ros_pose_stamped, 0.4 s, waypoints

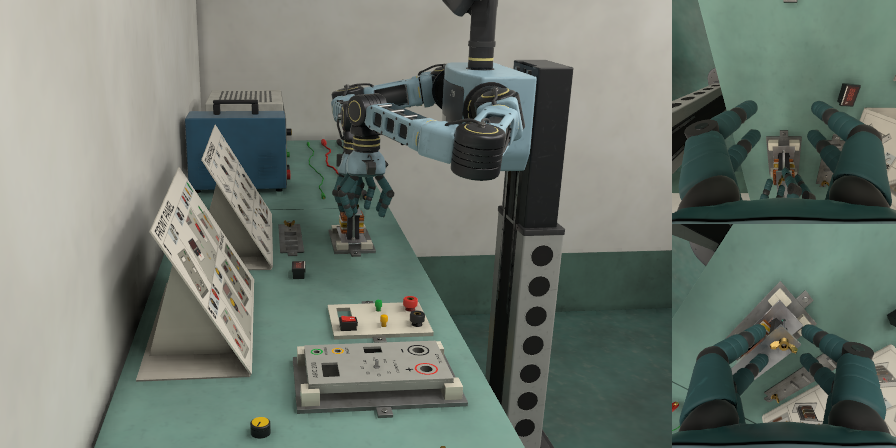R 363 50 114, 0 0 -100, 67 74 0, 36, tips 19 -26 131, 19 26 131, -19 26 131, -19 -26 131. L 363 236 161, 0 0 -100, 100 -1 0, 55, tips 19 36 131, 19 -35 131, -19 -35 131, -19 36 131. Base. Camera 581 1778 635, -9 -95 -31, -100 10 1
right_pose: {position: {x: 0.3628, y: 0.0503, z: 0.1139}, orientation: {x: 0.361, y: 0.932, z: 0.001, w: 0.001}}
right_gripper: {position: 0.0361}
right_thumb: {thumb_x: 0.0190, thumb_y: -0.0264, thumb_z: 0.1311}
right_index: {index_x: 0.0186, index_y: 0.0260, index_z: 0.1309}
right_middle: {middle_x: -0.0186, middle_y: 0.0265, middle_z: 0.1313}
right_ring: {ring_x: -0.0186, ring_y: -0.0263, ring_z: 0.1310}
left_pose: {position: {x: 0.3633, y: 0.2359, z: 0.1609}, orientation: {x: 0.709, y: 0.705, z: 0.001, w: 0.001}}
left_gripper: {position: 0.0553}
left_thumb: {thumb_x: 0.0186, thumb_y: 0.0360, thumb_z: 0.1305}
left_index: {index_x: 0.0186, index_y: -0.0354, index_z: 0.1309}
left_middle: {middle_x: -0.0186, middle_y: -0.0353, middle_z: 0.1307}
left_ring: {ring_x: -0.0186, ring_y: 0.0358, ring_z: 0.1310}
base: {forward: 0.0000, left: 0.0000, turn_left: 0.000}

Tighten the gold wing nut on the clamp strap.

right_pose: {position: {x: 0.3634, y: 0.0503, z: 0.1139}, orientation: {x: -0.119, y: 0.993, z: 0.001, w: -0.001}}
right_gripper: {position: 0.0371}
right_thumb: {thumb_x: 0.0190, thumb_y: -0.0263, thumb_z: 0.1311}
right_index: {index_x: 0.0186, index_y: 0.0255, index_z: 0.1309}
right_middle: {middle_x: -0.0186, middle_y: 0.0274, middle_z: 0.1311}
right_ring: {ring_x: -0.0186, ring_y: -0.0256, ring_z: 0.1310}
left_pose: {position: {x: 0.3633, y: 0.2361, z: 0.1608}, orientation: {x: 0.709, y: 0.705, z: 0.003, w: 0.003}}
left_gripper: {position: 0.0560}
left_thumb: {thumb_x: 0.0186, thumb_y: 0.0362, thumb_z: 0.1305}
left_index: {index_x: 0.0186, index_y: -0.0358, index_z: 0.1310}
left_middle: {middle_x: -0.0186, middle_y: -0.0356, middle_z: 0.1307}
left_ring: {ring_x: -0.0186, ring_y: 0.0364, ring_z: 0.1310}
base: {forward: -0.0001, left: -0.0005, turn_left: 0.000}
